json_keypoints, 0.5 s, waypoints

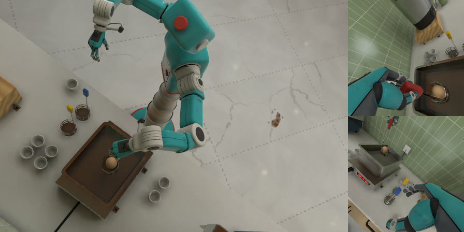R 346 -14 318, -23 20 -95, 68 73 0, 50, tips 10 1 82, 16 61 83, 5 61 83, -6 27 43, -14 26 39. L 335 368 366, 3 0 -100, -100 1 -3, 9, tips 10 -20 82, 13 -40 83, 3 -40 83, -8 -33 80, -18 -34 73. Camera 414 584 1295, -28 -31 -91, -96 18 23
{"right": {"points": [373.0, -38.6, 432.7, 322.1, -39.8, 318.5, 369.8, 11.6, 318.3], "thumb": [9.7, 0.9, 82.1], "index": [16.0, 60.8, 83.0], "middle": [4.6, 61.0, 82.8], "ring": [-6.1, 26.9, 43.1], "little": [-14.3, 25.8, 39.3]}, "left": {"points": [331.1, 368.4, 486.3, 319.9, 368.6, 365.9, 349.4, 368.2, 366.8], "thumb": [9.6, -20.4, 81.9], "index": [12.7, -39.7, 83.4], "middle": [2.9, -39.8, 82.9], "ring": [-8.1, -32.7, 80.4], "little": [-18.5, -34.0, 72.5]}}

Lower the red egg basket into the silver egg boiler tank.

{"right": {"points": [373.1, -39.2, 432.7, 322.0, -40.4, 318.5, 369.9, 11.3, 318.3], "thumb": [9.7, 0.6, 82.1], "index": [16.0, 60.9, 83.0], "middle": [4.5, 61.1, 82.8], "ring": [-6.1, 26.9, 43.2], "little": [-14.4, 26.3, 38.8]}, "left": {"points": [332.0, 369.4, 404.5, 325.7, 369.5, 284.2, 345.7, 369.5, 284.8], "thumb": [10.3, -34.2, 77.0], "index": [13.4, -30.0, 79.2], "middle": [2.6, -34.3, 80.8], "ring": [-8.1, -33.5, 80.4], "little": [-18.3, -34.9, 72.5]}}
